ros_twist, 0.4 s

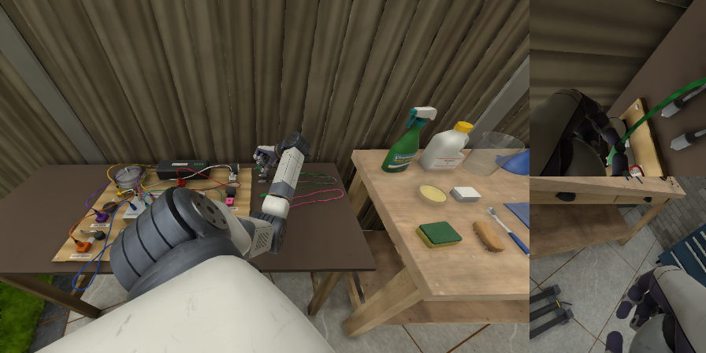R 392 -471 1092, 0 0 -100, 100 0 0, 6, tips 18 32 106, 18 62 108, 7 44 74, -10 40 66, -22 39 59. L 410 635 879, -61 12 -78, -21 -98 1, 2, tips 18 -34 106, 18 -58 108, 6 -45 63, -10 -43 56, -22 -42 51. Base. Head 58 43. Camera 93 70 1448, 38 62 -69, 85 -52 0

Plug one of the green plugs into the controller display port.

right_twist: {linear: {x: 0.000, y: 0.000, z: 0.000}, angular: {x: 0.00, y: 0.00, z: 0.00}}
right_gripper: {position: 0.007}
right_thumb: {thumb_x: 0.000, thumb_y: 0.000, thumb_z: 0.000}
right_index: {index_x: 0.000, index_y: 0.000, index_z: 0.000}
right_middle: {middle_x: 0.000, middle_y: 0.000, middle_z: 0.000}
right_ring: {ring_x: 0.000, ring_y: 0.000, ring_z: 0.000}
right_little: {little_x: 0.000, little_y: 0.000, little_z: 0.000}
left_twist: {linear: {x: 0.049, y: 0.106, z: -0.011}, angular: {x: 0.00, y: -0.03, z: -0.69}}
left_gripper: {position: 0.000}
left_thumb: {thumb_x: 0.003, thumb_y: -0.012, thumb_z: -0.006}
left_index: {index_x: 0.002, index_y: 0.010, index_z: -0.005}
left_middle: {middle_x: 0.000, middle_y: 0.000, middle_z: 0.000}
left_ring: {ring_x: 0.000, ring_y: 0.000, ring_z: 0.000}
left_little: {little_x: 0.000, little_y: 0.000, little_z: 0.000}
cmd_vel: {linear: {x: 0.000, y: 0.000}, angular: {z: 0.000}}
head: {pan: 0.00, tilt: 0.00}
